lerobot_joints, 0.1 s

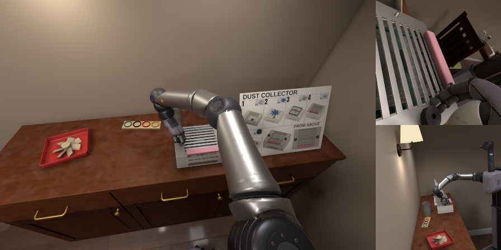R joints 102 32 53 58 125 106 12, 498 -245 955, 0 1 -100, -100 -9 0, 34, tips 13 16 104, 20 63 106, 6 62 105, -8 34 55. Torso joints 810. Base. Head -33 46. Camera 119 -46 1484, 58 -38 -72, -55 -83 0
{"j1.pos": 102.2, "j2.pos": 31.9, "j3.pos": 52.6, "j4.pos": 58.0, "j5.pos": 124.9, "j6.pos": 106.3, "j7.pos": 12.4, "grip.pos": 43, "thumb_x.pos": 12.5, "thumb_y.pos": 15.7, "thumb_z.pos": 104.4, "index_x.pos": 20.0, "index_y.pos": 62.8, "index_z.pos": 105.6, "middle_x.pos": 5.6, "middle_y.pos": 62.3, "middle_z.pos": 105.4, "ring_x.pos": -8.3, "ring_y.pos": 34.1, "ring_z.pos": 55.0, "t1.pos": 810.2, "forward.pos": 0.0, "left.pos": 0.0, "turn_left.pos": 0.0, "pan.pos": -33.5, "tilt.pos": 45.7}

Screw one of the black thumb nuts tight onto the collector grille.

{"j1.pos": 107.4, "j2.pos": 31.9, "j3.pos": 49.7, "j4.pos": 72.8, "j5.pos": 108.6, "j6.pos": 102.7, "j7.pos": -9.8, "grip.pos": 42, "thumb_x.pos": 12.2, "thumb_y.pos": 14.9, "thumb_z.pos": 104.4, "index_x.pos": 20.0, "index_y.pos": 62.2, "index_z.pos": 105.5, "middle_x.pos": 5.6, "middle_y.pos": 62.2, "middle_z.pos": 105.4, "ring_x.pos": -8.3, "ring_y.pos": 34.1, "ring_z.pos": 54.9, "t1.pos": 810.2, "forward.pos": 0.1, "left.pos": 0.2, "turn_left.pos": 0.0, "pan.pos": -33.5, "tilt.pos": 45.7}
